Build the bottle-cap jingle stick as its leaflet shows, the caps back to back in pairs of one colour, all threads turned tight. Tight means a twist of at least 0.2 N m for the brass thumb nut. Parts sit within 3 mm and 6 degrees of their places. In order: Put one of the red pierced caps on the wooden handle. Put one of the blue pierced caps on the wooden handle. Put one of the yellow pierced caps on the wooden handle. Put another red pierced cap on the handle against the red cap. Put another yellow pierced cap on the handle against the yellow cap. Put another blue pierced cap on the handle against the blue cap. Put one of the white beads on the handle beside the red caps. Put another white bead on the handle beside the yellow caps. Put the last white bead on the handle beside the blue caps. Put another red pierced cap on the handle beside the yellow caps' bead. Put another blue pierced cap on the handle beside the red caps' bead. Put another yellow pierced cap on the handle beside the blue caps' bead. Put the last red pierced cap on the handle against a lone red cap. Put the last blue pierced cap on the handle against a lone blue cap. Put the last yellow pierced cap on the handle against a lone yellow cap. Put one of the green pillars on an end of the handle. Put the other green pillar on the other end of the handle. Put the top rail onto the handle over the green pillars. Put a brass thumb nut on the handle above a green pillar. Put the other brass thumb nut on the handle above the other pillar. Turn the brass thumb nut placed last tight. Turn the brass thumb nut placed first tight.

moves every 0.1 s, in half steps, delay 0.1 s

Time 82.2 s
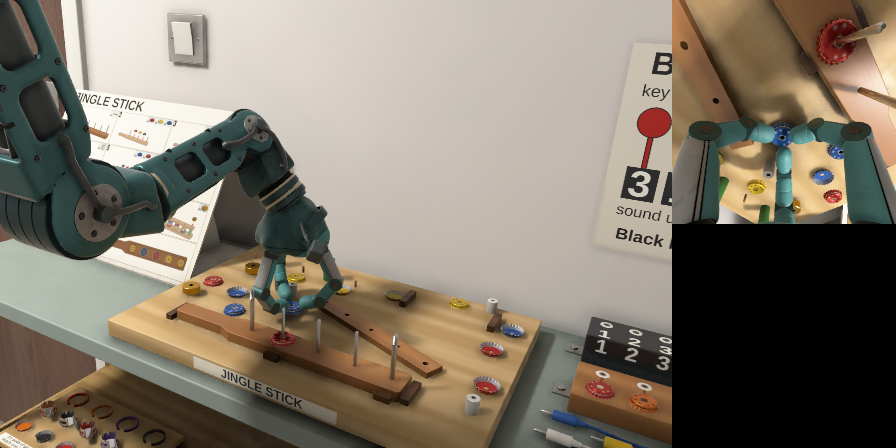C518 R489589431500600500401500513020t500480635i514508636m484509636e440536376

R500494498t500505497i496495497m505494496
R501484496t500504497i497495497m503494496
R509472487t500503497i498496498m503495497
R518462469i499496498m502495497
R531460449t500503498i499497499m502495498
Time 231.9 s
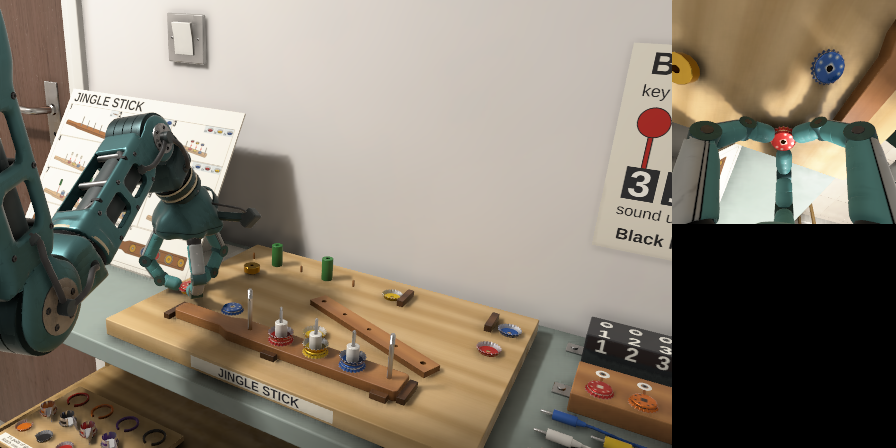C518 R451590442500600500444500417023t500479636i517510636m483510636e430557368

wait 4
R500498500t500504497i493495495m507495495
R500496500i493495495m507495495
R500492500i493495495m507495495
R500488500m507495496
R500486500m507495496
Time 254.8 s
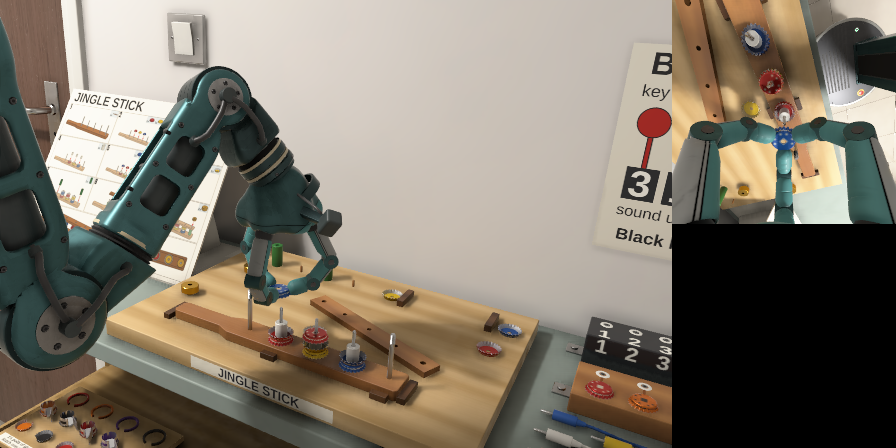C518 R487575407500600500402500481021t500480635i516509636m484509636e436558363

R503514495
R500510500
R500512502t500505497i492497496m508497496
R500514500i492497496m508497496
R500516500i492497496m508497496
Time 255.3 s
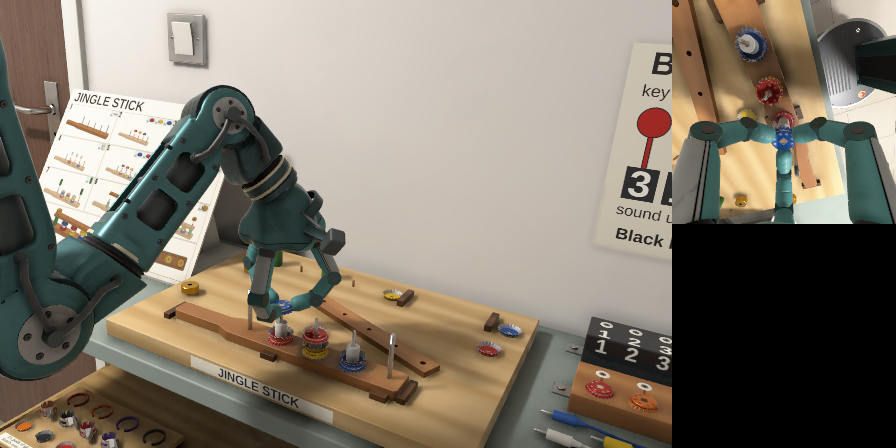C518 R487578407500600500402500481022t500480635i516509636m484509636e435558361

R500520500i492497496m508497496
R500520500i492497496m508497496
R500516500i492497496m508497496
R500510500i492497495m508497495
Ri492497495m508497495
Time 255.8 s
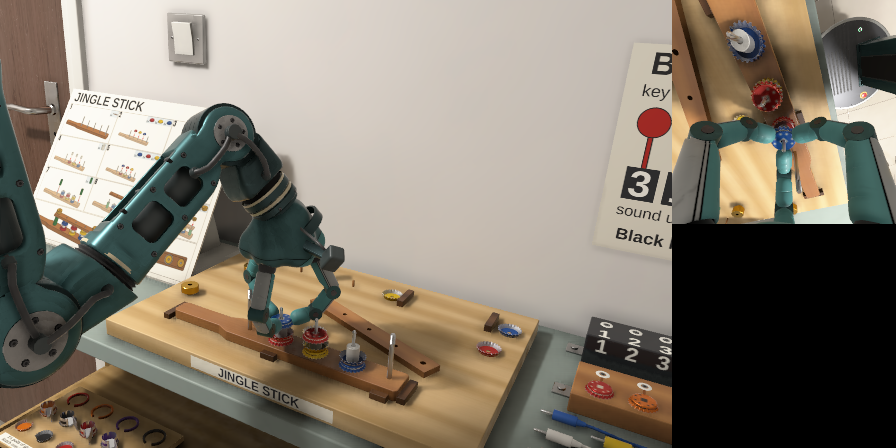C518 R487583407500600500402500481021t500480635i516509636m484509636e433558359

Ri492497495m508497495
R500500500i492497496m508497496
Ri492497496m508497496
Rt500504498i494498497m506498497
Rt500501499i498499499m502499499
Rt500499500i501500500m499500500
Rt500499500
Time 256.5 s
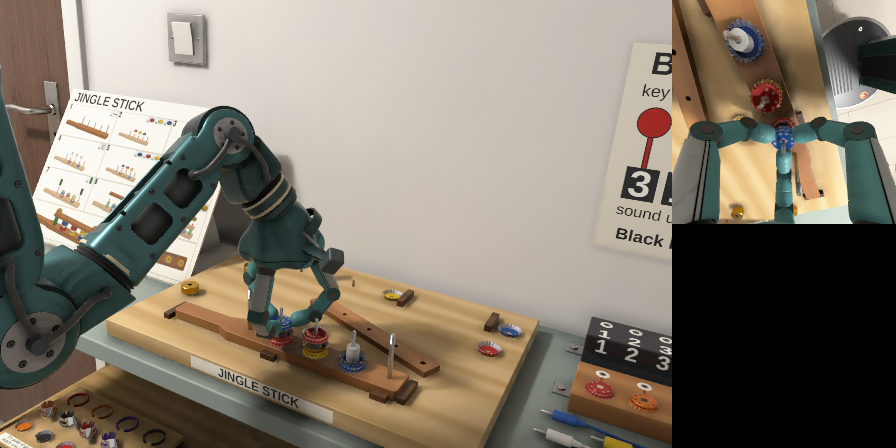C518 R487583406501600500402500481024t500479636i517510637m483510636e433558359

Rt500498500i502501500m498501500
Rt500498499i502501499m498501499
Rt500496500i504502499m496502499
hold
Ri503502501m497502501
Rt500499501
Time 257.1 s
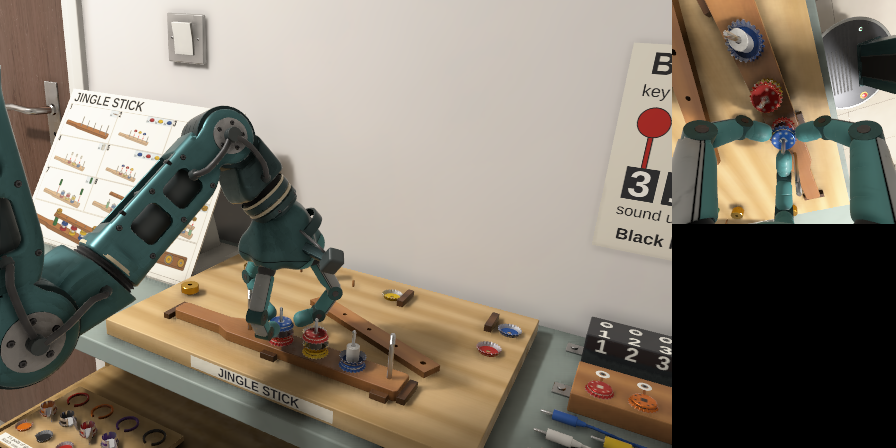C518 R487583406501600500402500481032t500475635i521512636m479512636e433558359

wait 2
R500498500
R500496500
R500496500
hold
R500498500
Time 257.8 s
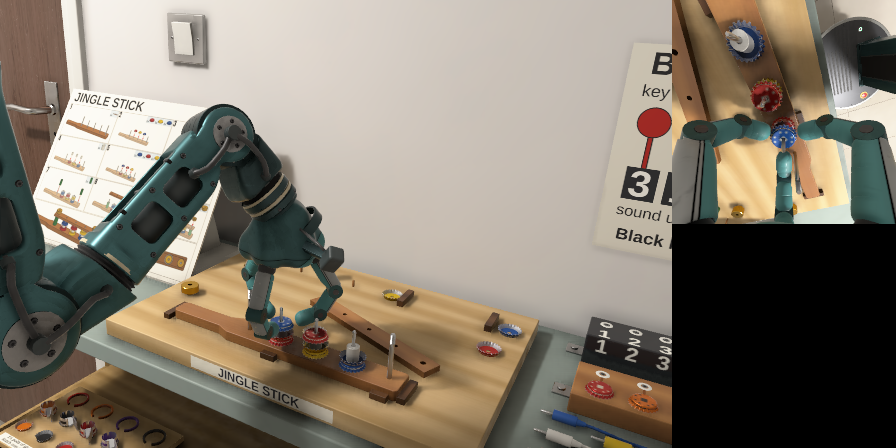C518 R487582406501600500402500481034t500474636i522513637m478513637e433558360

hold
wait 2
R500492500e500490500
R500478500e500476500
R500464500e500462500
R500452500e502456502
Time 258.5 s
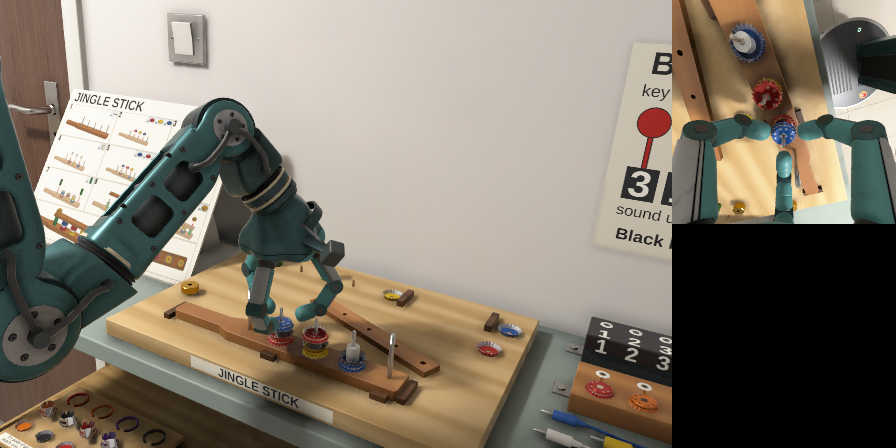C518 R487579406500600500402500481034t500474636i522513637m478513637e433554360

R500446500e505454505
R500448500e503456505
R500456500e502458502
R500460500e500458500
R500458500e500458500
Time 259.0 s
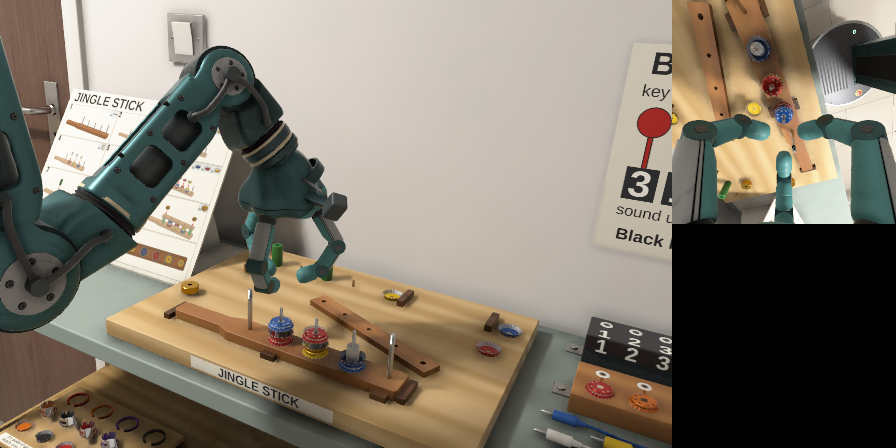C518 R487566406501600500402500481034t500474636i522513637m478513637e434542360

R500460500e500458500
R500460500e500458500
R500460500e500458500
R500464500e498458498
R500476500e495462495
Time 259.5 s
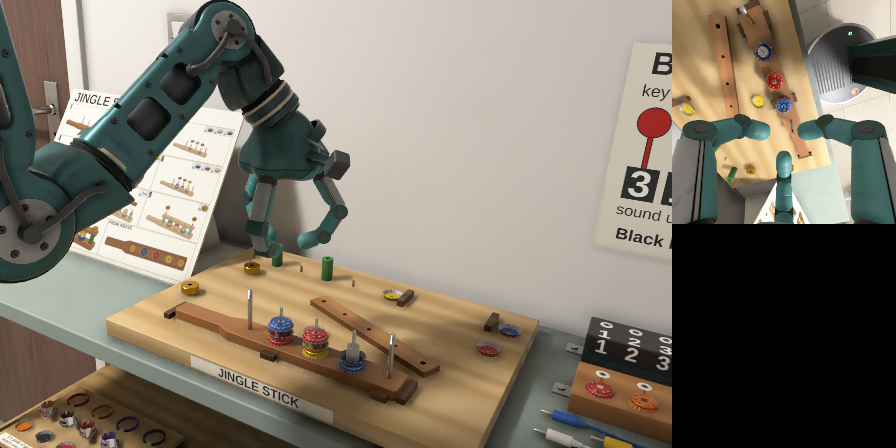C518 R487555407501600500402500481034t500474636i522513637m478513637e434531360

hold
hold
hold
hold
hold
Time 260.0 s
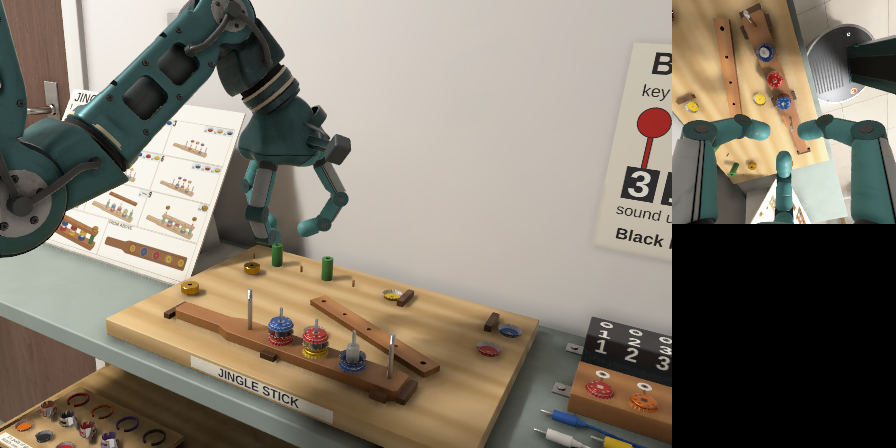C518 R487553406500600500402500481034t500474636i522513637m478513637e433529360

R504510503500508500500
R507520507500516500500
R510526510500526502500
R512528511500534502500
R512530511498538500500
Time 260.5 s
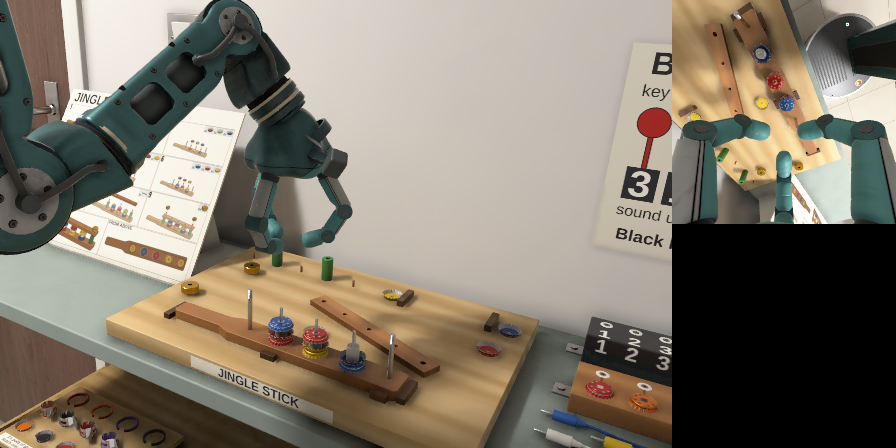C518 R489558408499600500400499499034t500474636i522513637m478513637e435529362

R510532510498538500500
R510530510498538500500
R510530510498538502500
R512530511498538502500
R512530511498538500500
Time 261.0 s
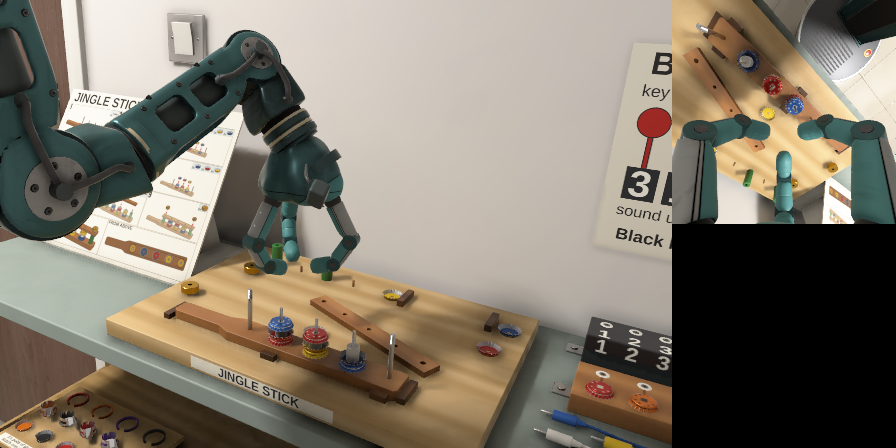C518 R492567411498600498406499534034t500474636i522513637m478513637e439527367

R512530511500538500500
R511530508500538502500
R511528508498538502500
R510528510498538500500
R510530510498538500500
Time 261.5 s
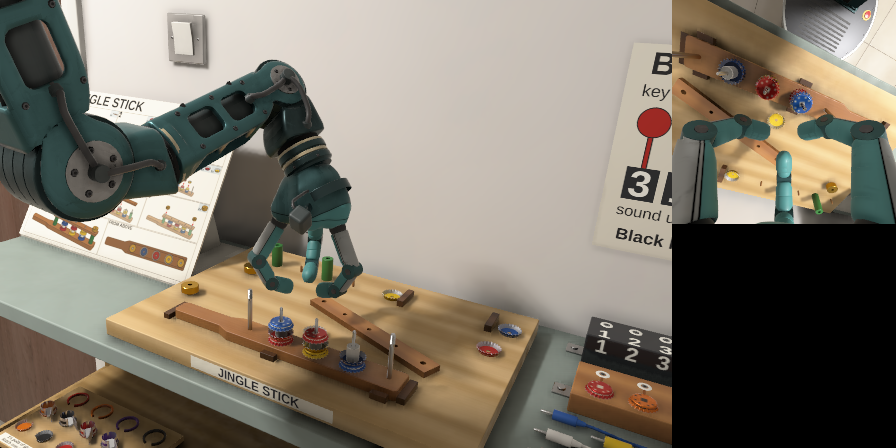C518 R495575413497600498423499564034t500474636i522513637m478513637e444525374

R510530510498538500500
R510530510498538502500
R511530508500538502500
R507526506500530500500
R505522505500520500500
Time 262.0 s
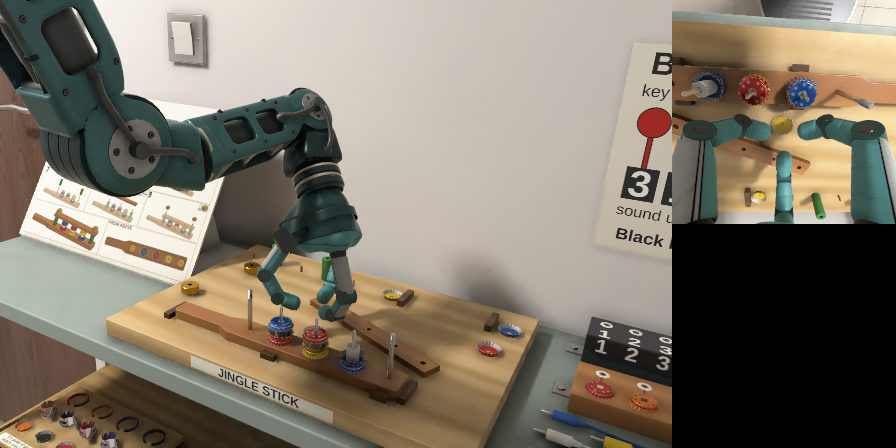C518 R498583416496600497448500586034t500474636i522513637m478513637e450521381

R502514502500510500500
hold
hold
R500500500
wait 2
R500508500
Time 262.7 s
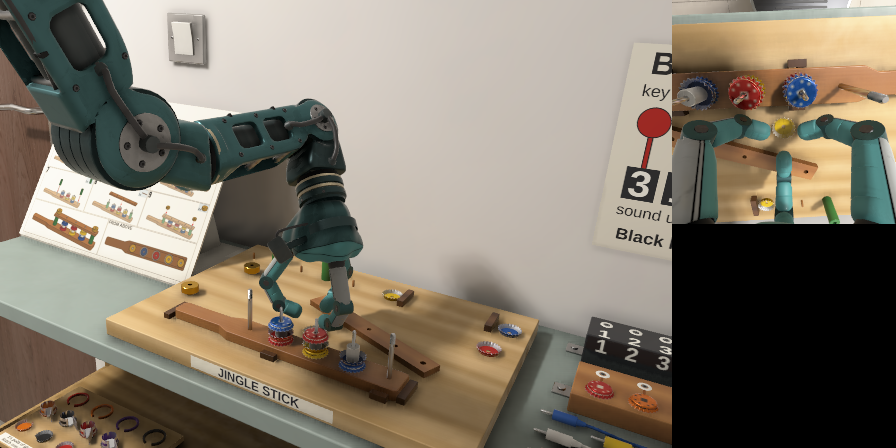C518 R498585416495600498452500588034t500474636i522513637m478513637e451521382

R500518500
R500524500
R500524500
R500518500
R500510500
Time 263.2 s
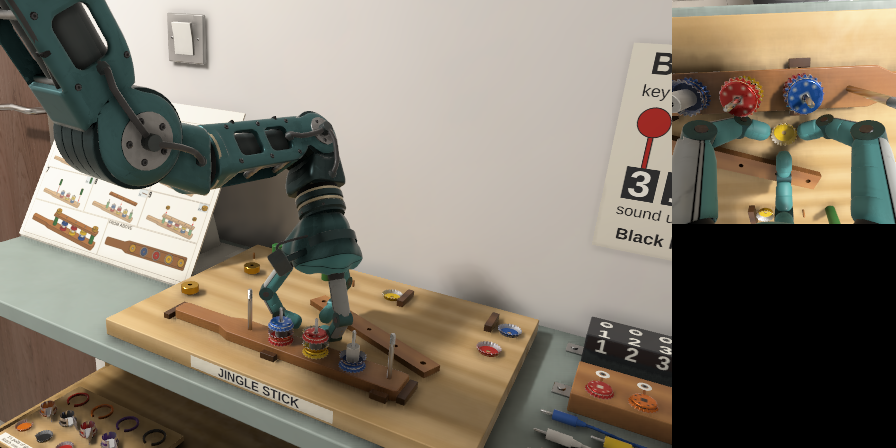C518 R498590416495600498452500588034t500474636i522513637m478513637e451520382

hold
hold
R500502500
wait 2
Rt500504500i497498500m502499500
Rt500506500i495497500m504498500
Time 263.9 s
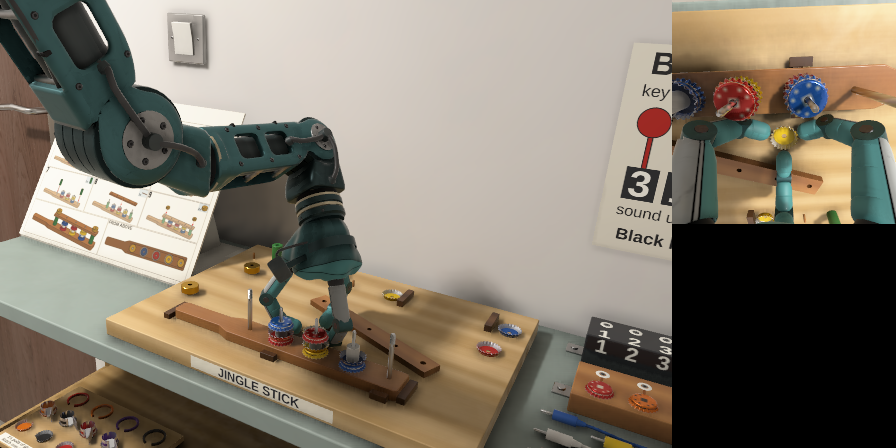C518 R498590416496600498452500588034t500475636i522513637m478513636e451520382

hold
Rt500504500i495497500m504498500
Rt500499499i499499499m501500499
Rt500500498i496498497m503498497
Rt500501498i495497496m504497497
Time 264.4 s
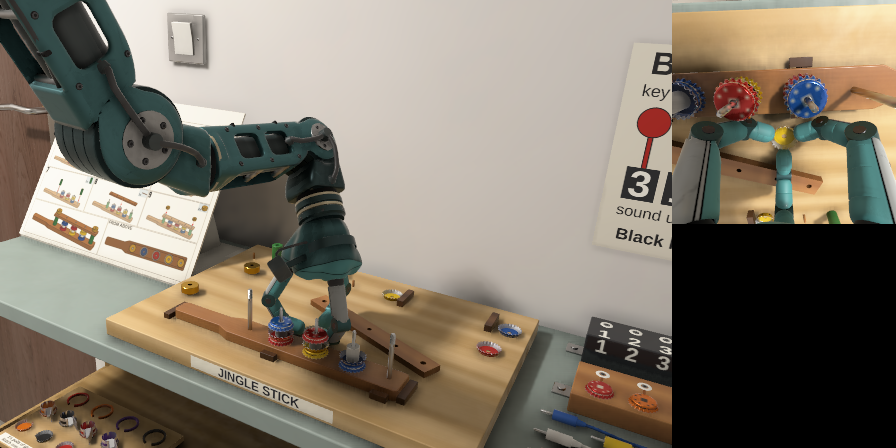C518 R498590416495600498452500588025t500479636i518510636m481511636e451520382

R502498500t500502499m505497498
R500492500t500503499
R496482501498498502500
R491474502497494505500
R485474505494484511500
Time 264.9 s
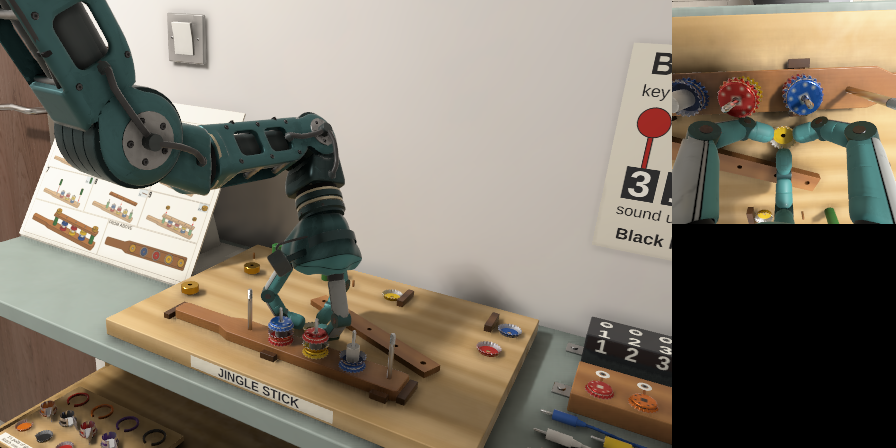C518 R497587416494600496451500587025t500479636i517510636m482510636e451520382

R478478508491476516500
R474482509490472520500
R471484511489472522500
R471486511489472522500
R471486511490472520500
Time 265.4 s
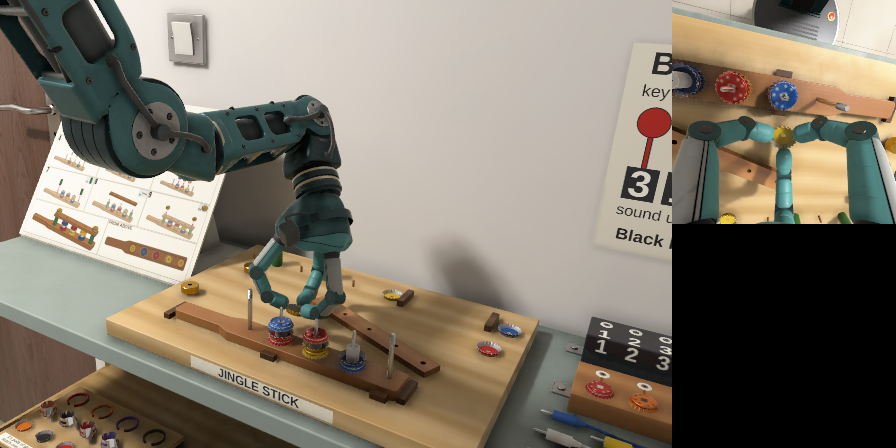C518 R490582418479596484431497573025t500479636i517510636m482510636e452518387

R470488508488474520500
R470488508488474520500
R469488510490472520500
R469488510490472520500
R469488510490472520500
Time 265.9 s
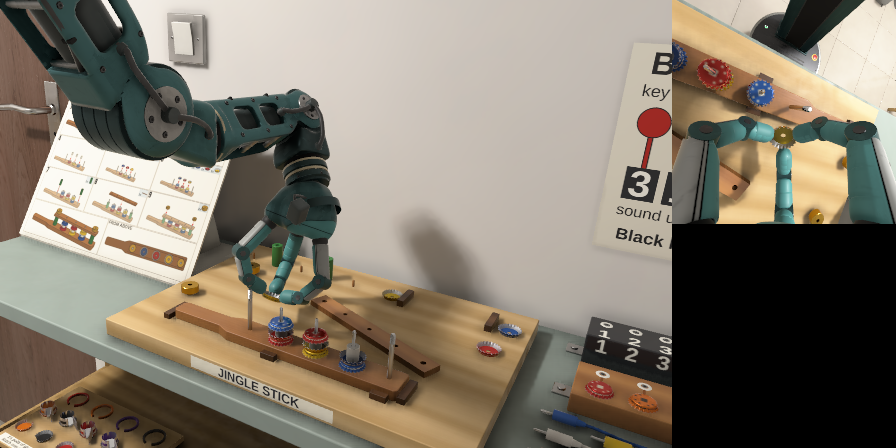C518 R481579420468589468416489554025t500479636i517510636m482510636e452515393

R469488510490474520500
R469488510490472520500
R469488510490472520500
R469490510489472522500
R469490510490474520500i496497498m504497497
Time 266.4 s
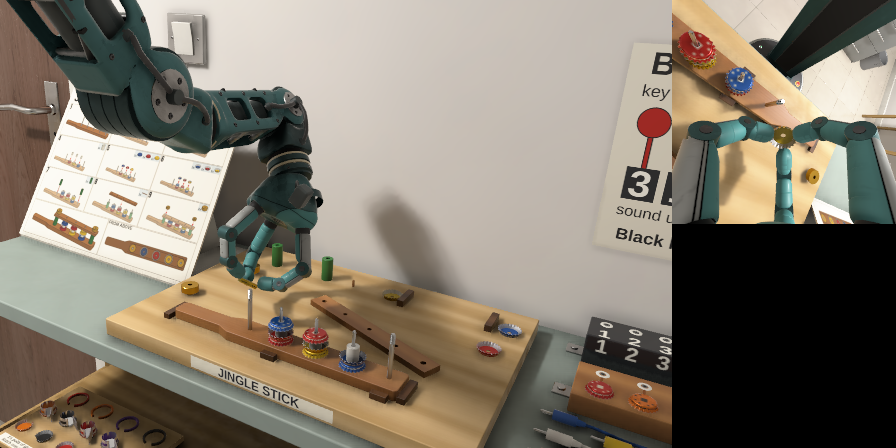C518 R473575422462578450409477533025t500479636i517510636m482510636e450512399

R469490510490474520500
R469488510490474520500
R474490509490476518500
R478492506493480515500
R487496504496488507500i497497498
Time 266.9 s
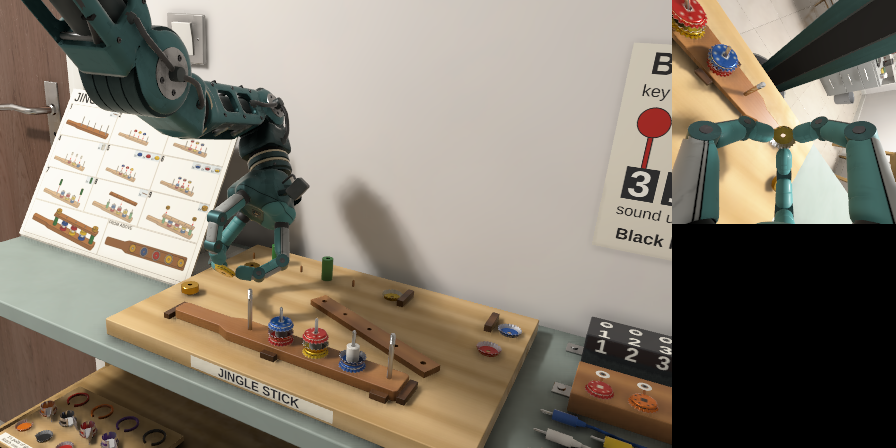C518 R466572424463566435408463515024t500479636i517510636m482510636e448508406

Ri497497498
Ri497497498
Ri497497498
Ri497496498
R500510500i497496498e502510500
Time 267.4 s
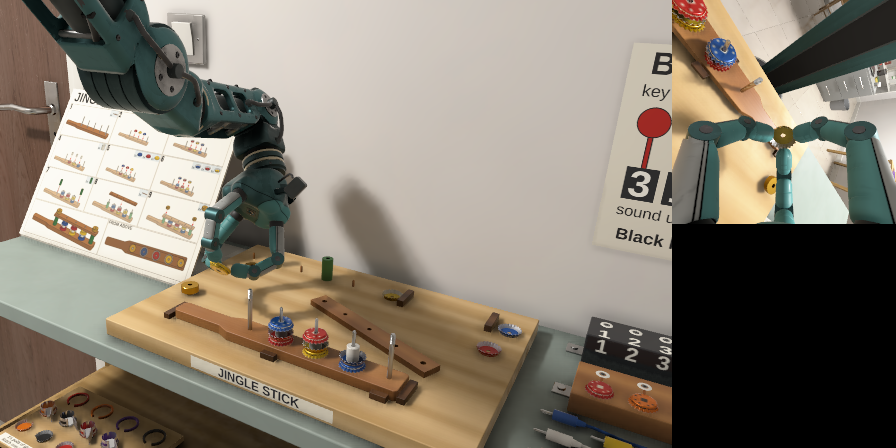C518 R465572424463566434408462513024t500479636i517510636m482510636e448507406

R500526500i497496498e502526500
R500542500i497496498m504497497e502538502
R500548500i497496498m504497497e502540502
R500544500t500504498i497496498m504497497e502540502
R500532502i497496498m503497498e500542498
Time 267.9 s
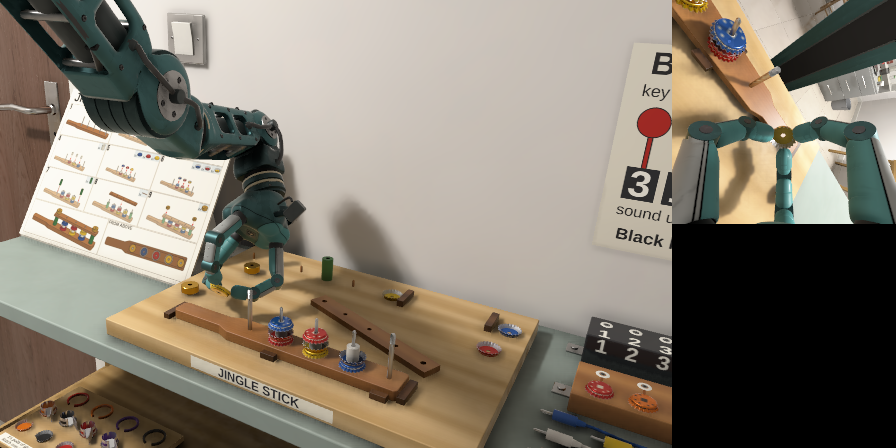C518 R465583424463566434408462514024t500479636i517510636m482510636e448516406

R500516502i497496498m503497498e500528498
R500504500i497496498m503497498e500512498
Ri497496498m503497498
Ri497496498m503497498
Ri497496498m503497498
R500502500i497496498m503497498
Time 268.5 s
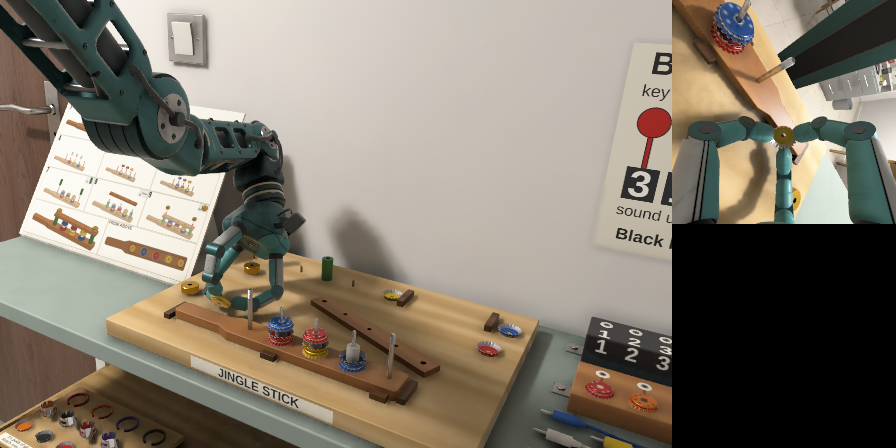C518 R465584424463566434408462513024t500479636i517510637m482510636e448520406

R500508498i497496498m503497498
R498514498i497496498m503497498
R498514500i497496498m503497498
R498510500i497496498m503497498
R500506500i497496498m503497498
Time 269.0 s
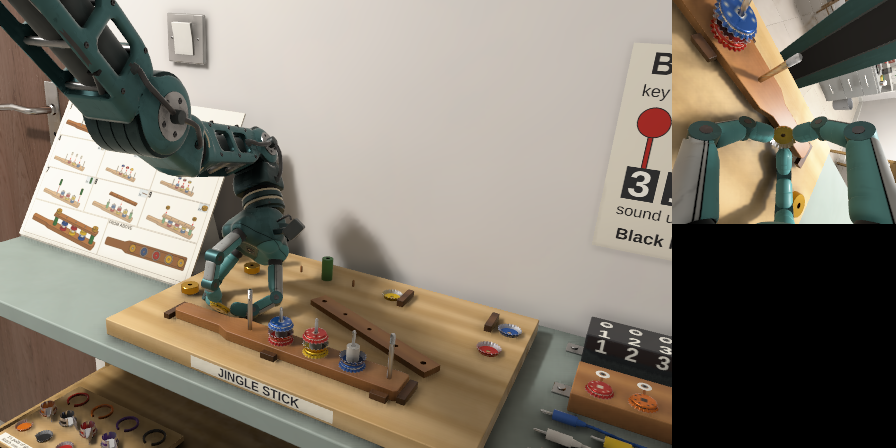C518 R465587424463566434408462514024t500479636i517510637m482510636e448519407

Ri497496498m503497498
Ri496495497m504497497
Rt500505497i496495497m505496497
Ri495494496m505496496
Ri495494496m505496496
R500500500i495494496m505496496
Ri495494496m505496496
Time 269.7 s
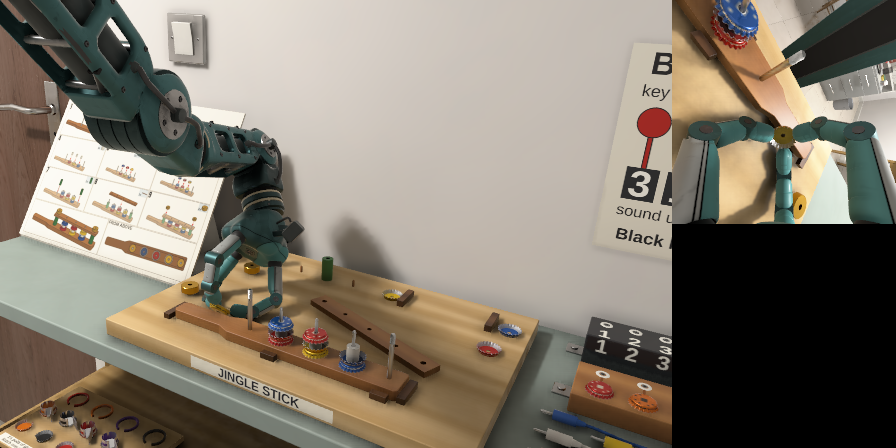C518 R465587424463566434408462513024t500479636i517510637m482510636e448519407

Ri495494496m505496497
Ri495494496m505496497
Ri495494496m505496497
Ri495494496m505496497
Ri495494496m505496497
Ri495494496m505496497
Ri495494496m505496497
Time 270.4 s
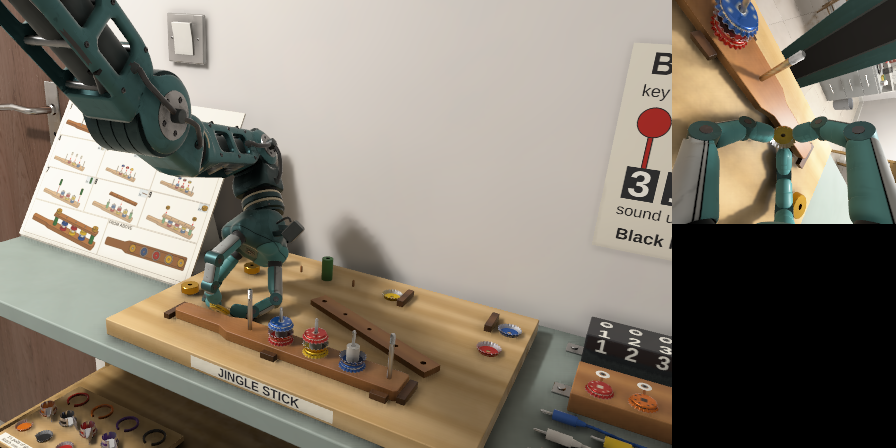C518 R465587424463566434408462513024t500479636i517510637m482510636e448519407

Rt500503498i497497498m503498498
R500502500t500501500i499500500m501500500
R500504500t500499500i501501500m499501500
Rt500498500i502501500m498501500
Rt500497500i503502500m497502500
Rt500496500i503502500m496502500
Rt500489501i508505500m490506501
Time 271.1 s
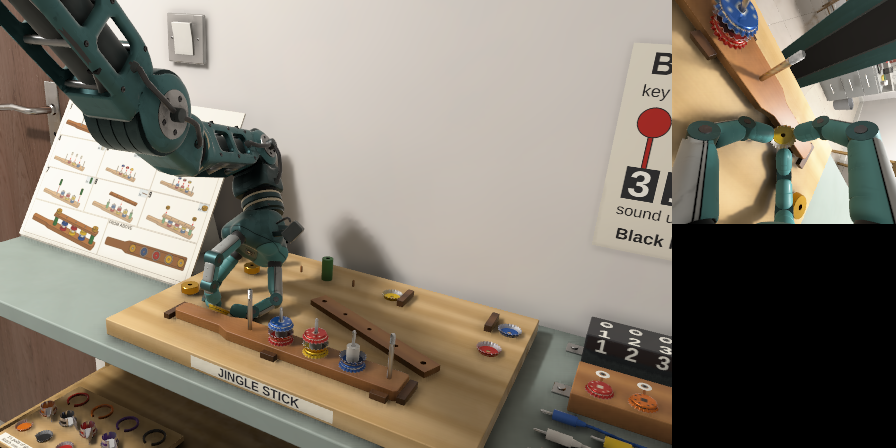C518 R465587424463566434408462513027t500478635i520511637m482510635e448519407

Rt500486502m488507502
Rt500486503m487507502
Rt500488503m489506502
R502506500t500490502m491505501
Rt500491502m492504501
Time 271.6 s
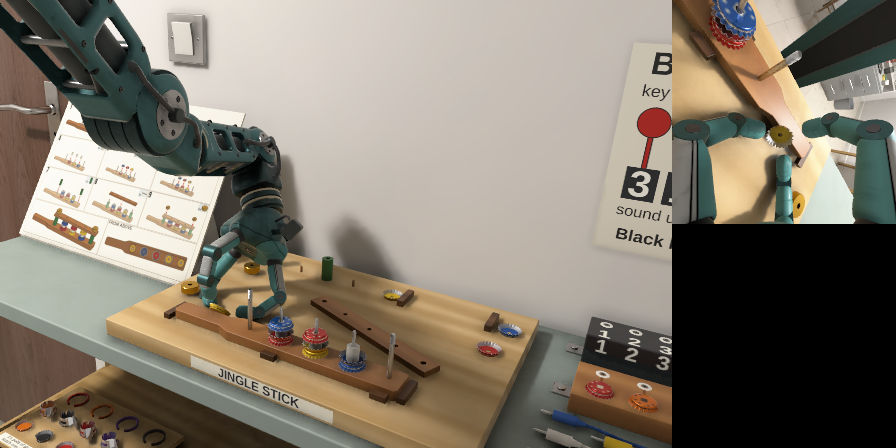C518 R465587424464566435408463513047t500468636i527515637m472516636e448519407

R502506500t500491502
Rt500492503m495503502
R504504499m496502502
R504504499m497501502
R502504498t500495502m499501501
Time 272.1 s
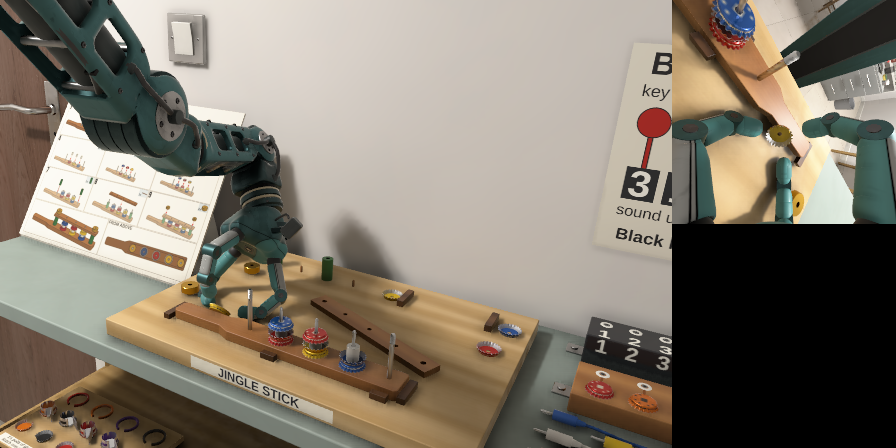C518 R465586424464566434408463513051t500465637i527515637m469518637e448520406

Rm500500501
Rt500497502m501499501
Rm502499501
Rt500501501m503498500
R502504498504500499500t500504500i498499499m505497499
R502500498516500493500t500507498i495497497m508495497
R499498496525500487500t500507498i494497497m507496497
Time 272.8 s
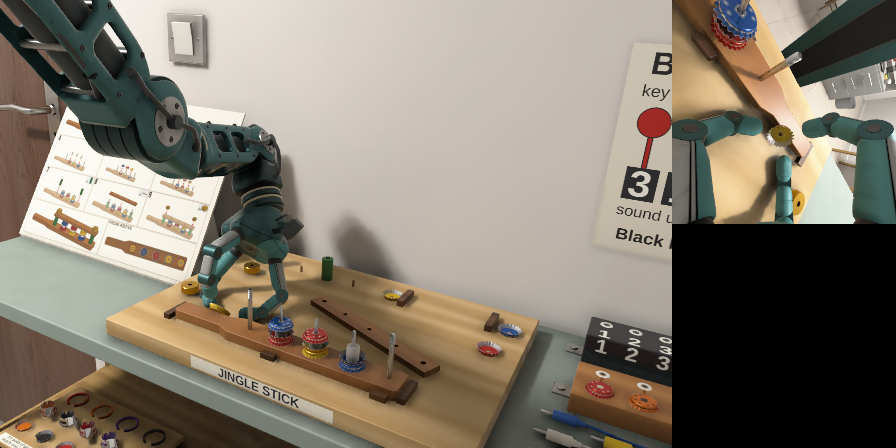C518 R465587425465571438407464512045t500467638i525515636m473516637e446523402

R495496493528500483500t500505497m505497497
R495496493530500484500t500499500i504502502m497502501
R497496495529500486500
R498498498529500486500t500497501
R498498498528500483500
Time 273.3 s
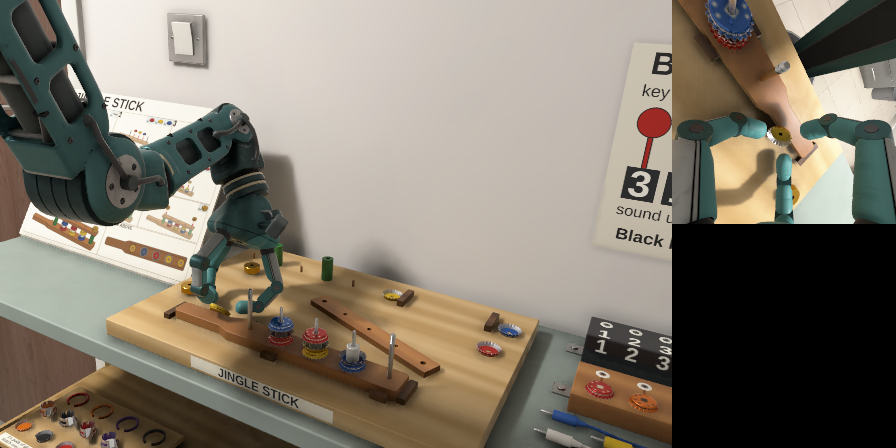C518 R465586424477589460403477504044t500469637i526515636m473515636e439534385

R499498496528500483500
R499498496530500484500
R499498496530500484500
R497498495530500484500
R497500495530500484500
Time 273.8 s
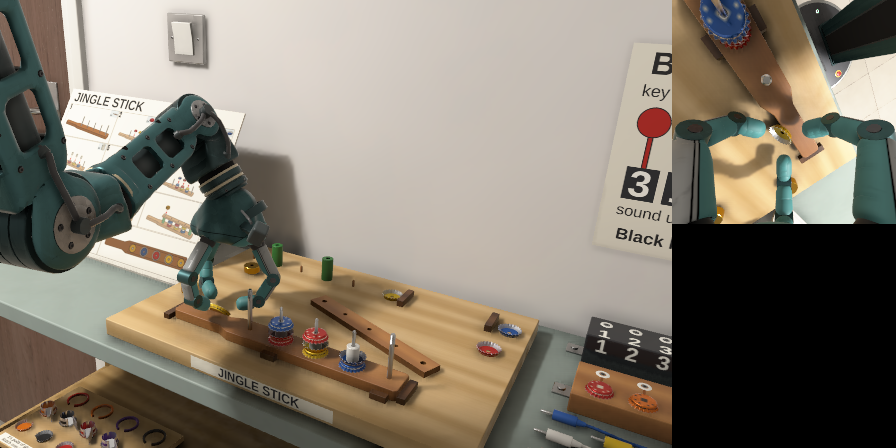C518 R465586424492599486400492499046t500469637i527515637m473516637e433540370

R499500496530500484500
R499500496530500484500
R497500495530500484500
R497500495530500484500
R499498496530500484500
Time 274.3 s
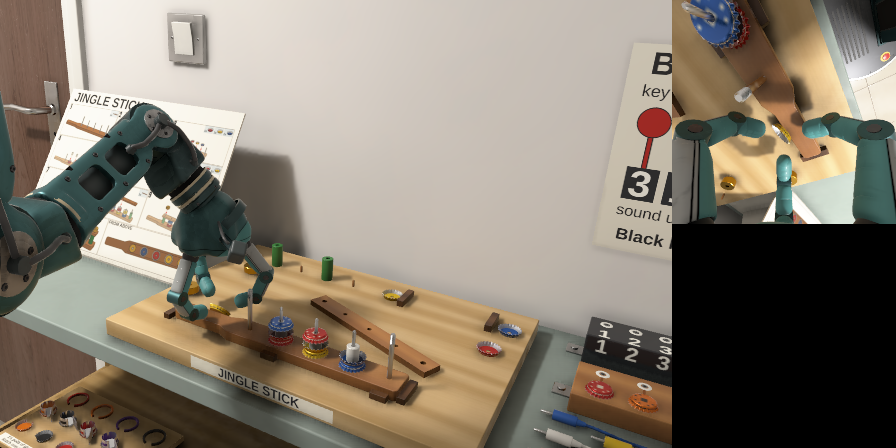C518 R465586423507599513400507499046t500469637i527515637m473516637e427542352

R502498500523500486500
R504500509514500493500
R507500516504500499500
R509500518
R511498518
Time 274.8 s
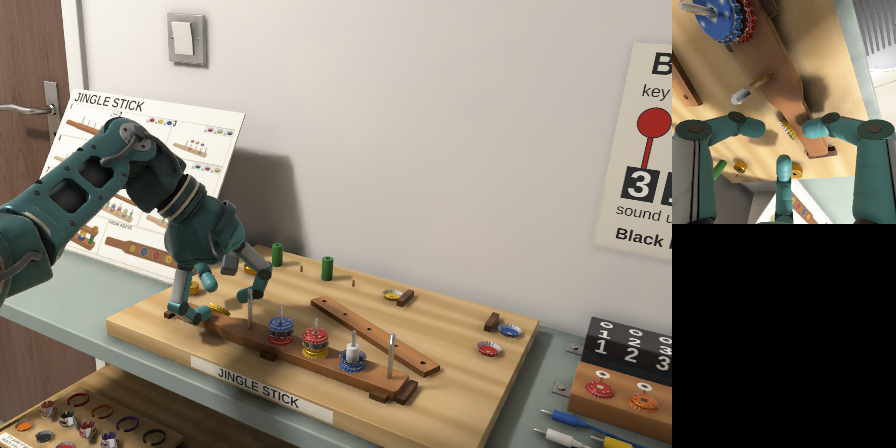C518 R466585426513596524401513500046t500469637i527515637m473516637e427542348

R511496516
R511496518498500502500
R512498523493500503500
R518502532487500505500
R523506539482500509500
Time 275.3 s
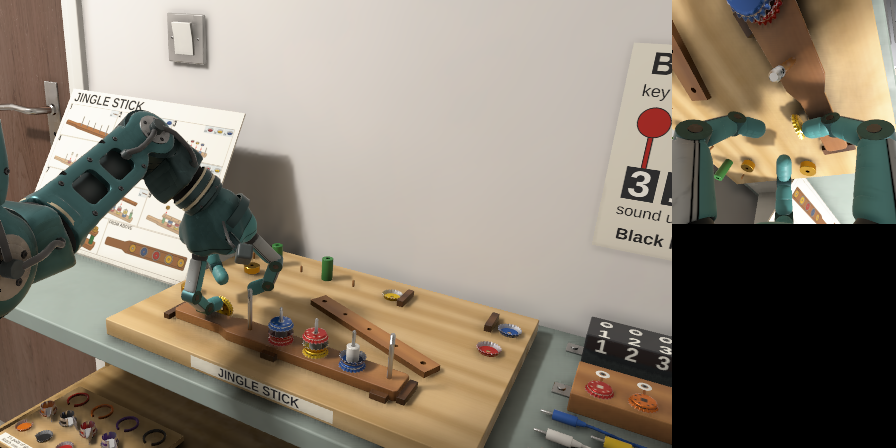C518 R469585432511597519401511500046t500469637i527515637m473516637e429541358

R523506539482500511500
R515504527486500507500
R507498514491500504500
R502490502495500503500
R496480491495500503500
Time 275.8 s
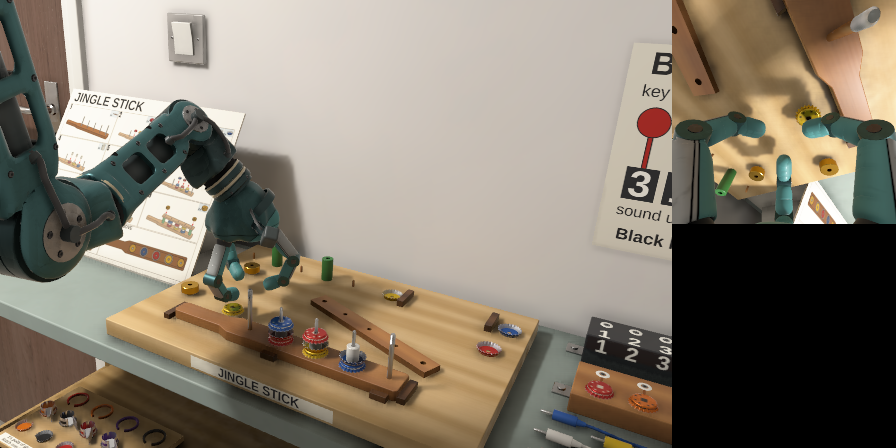C518 R473585438505600508400505499046t500469637i527515637m473516637e433540370

R488474479491500504500
R485476473489500506500
R483486472491500506500
R486496477493500505500
R493500486
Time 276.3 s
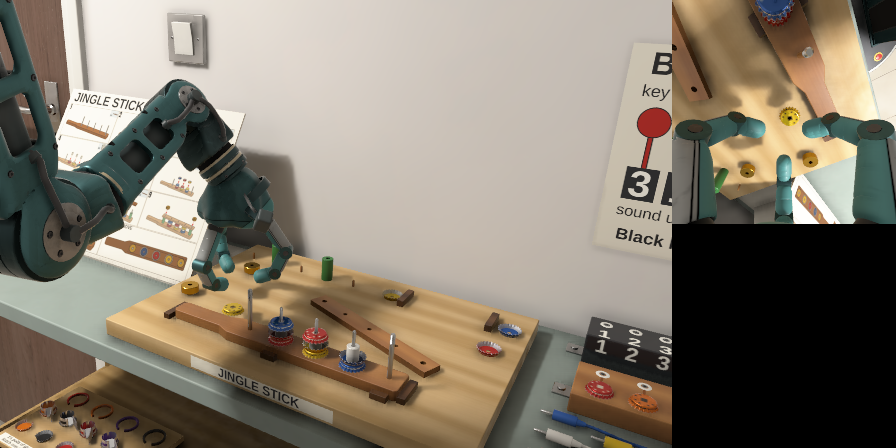C518 R469580431500600501400500499046t500469637i527515637m473516637e433540370

hold
hold
hold
R500502500498490502500t500504500i496497500m504497500
R500504498495478503500
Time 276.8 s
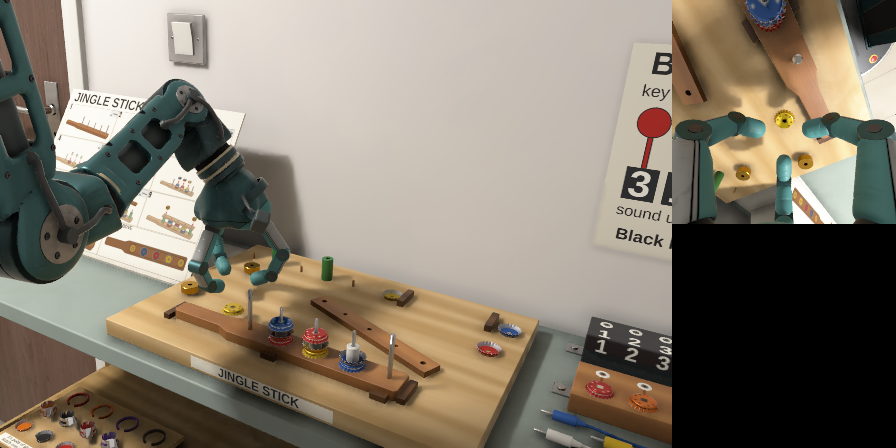C518 R469581431500600500400500496045t500469637i526515637m473515637e433540369

R501504496495468505500
R500504498495466505500t500502499i499499499m501499499
R500504498493466505500t500504499i496498498m504498498
R500504498493464505500t500499500i499500500m501500500
R500504498495464505500t500501499i497498499m503498499
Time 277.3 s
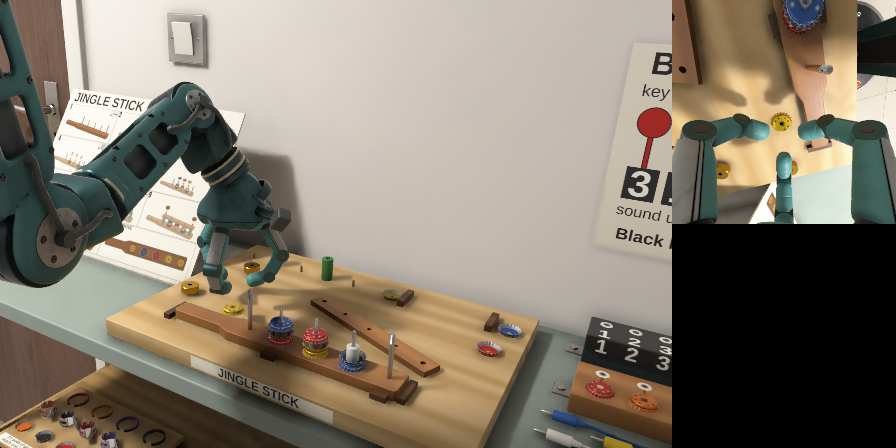C518 R469582430496600493406494466033t500474636i521512635m478512635e433540368

R500504500495466503500t500500501i501500501m500500501
R500504500495466503500t500502499i498499499m502499499
R500504500493466505500t500501501i501501501m499501501
R500506500493464505500
R500506502495466505500
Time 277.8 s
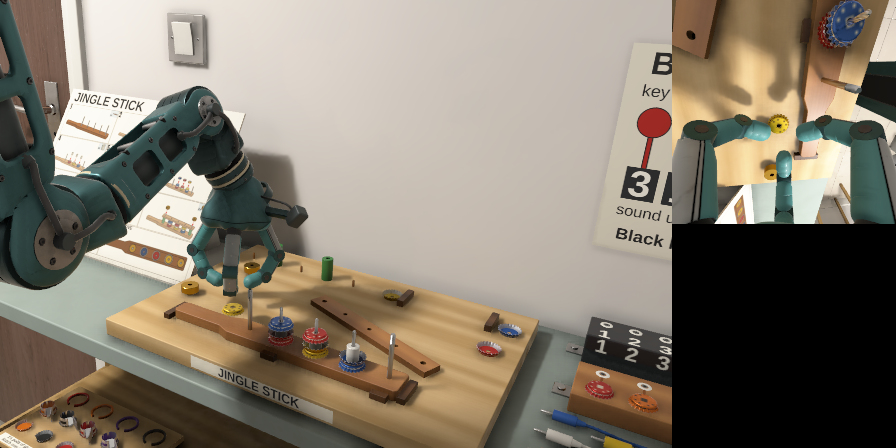C518 R469583430496599486422488439033t500475636i521512636m479512636e434540368

R500506500497476504500
R500506500498486502500
R498506498498492502500
hold
R500502500
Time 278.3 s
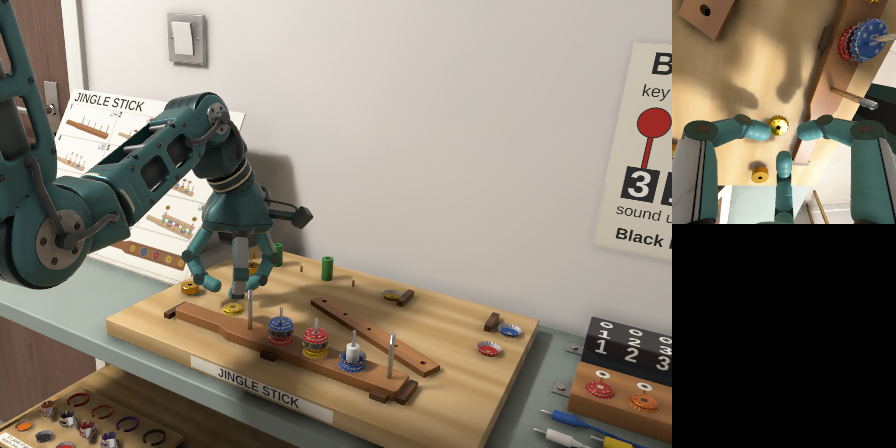C518 R469584429496598483431485429034t500475637i522512636m478513636e434540368

hold
hold
hold
R500510502506500499500
R501520504511498498500
R500524502509498498500
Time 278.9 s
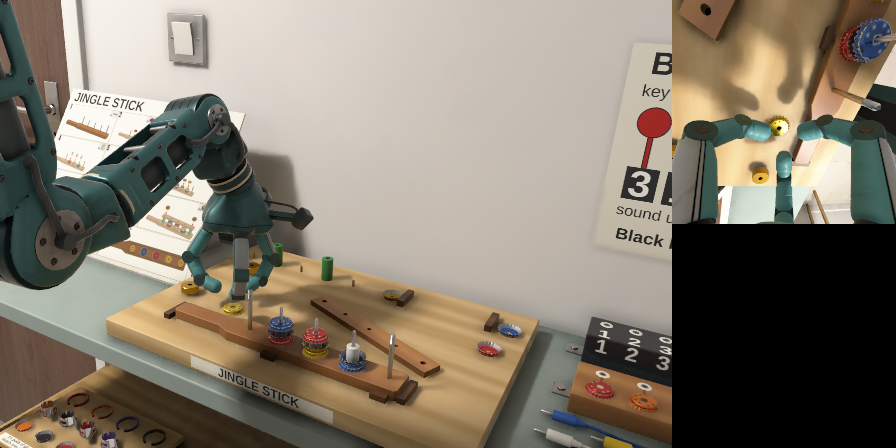C518 R469586430496599486431487429034t500475637i522512636m478513636e433540366

R500524502504500499500
R500518502
R502512502
R500506500
hold
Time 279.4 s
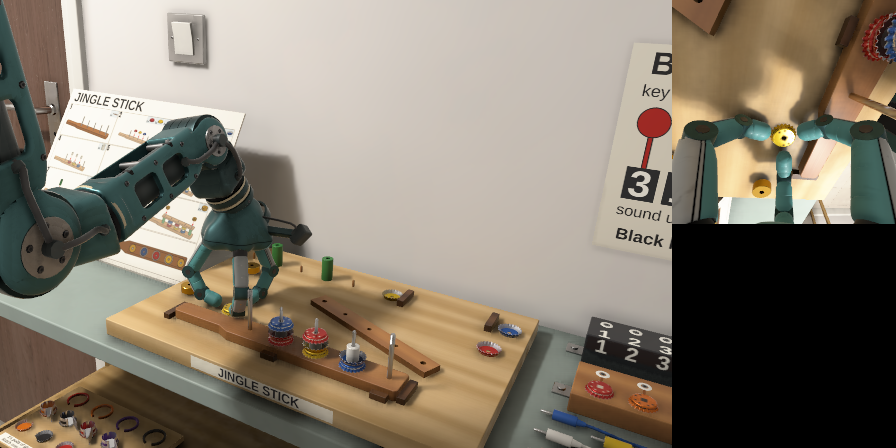C518 R469591431497599488431489428034t500475637i522513636m478513636e433541365

hold
Rt500501499i499499499m502499499
Rt500502499i497498499m503498499
R500500502
R501502504502500498500
R502502509506500499500t500502500
R504500513508500500500t500500501i501501501m499501501
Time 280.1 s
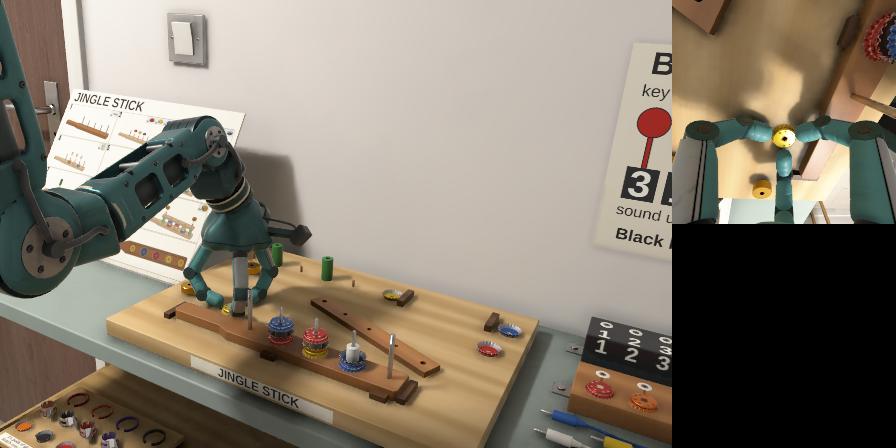C518 R469591431498599489431490428028t500477636i519511635m481511635e433541364

R503500515509500498500
R503500515509500498500
R504500513511500498500
R502498509511500498500
R501500504509500498500
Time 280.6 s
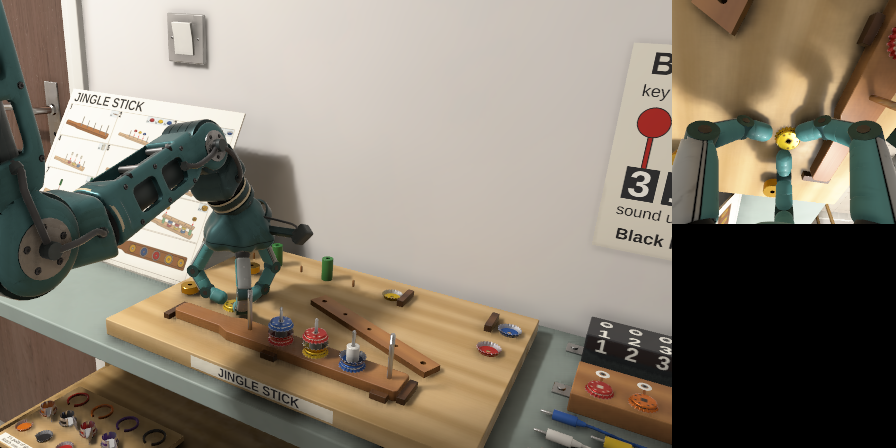C518 R470591435499600498431497427030t500477637i520512636m480512636e432541363

R500502500
R499504496
R500502492
R500500492
R499500496
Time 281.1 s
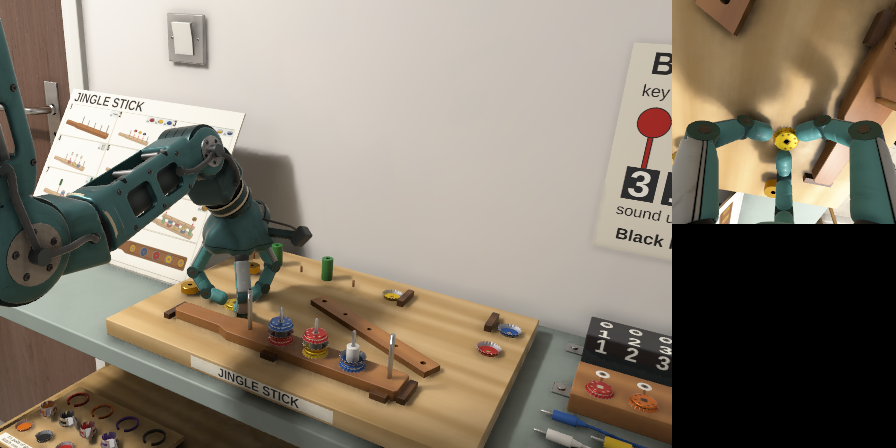C518 R470591434500600500431500427030t500477637i520512636m480512636e431541361

hold
hold
Rt500503500i498499500m502499500
Rt500505500i496498500m504498500
Rt500505500
Rt500504500i496498500m504498500
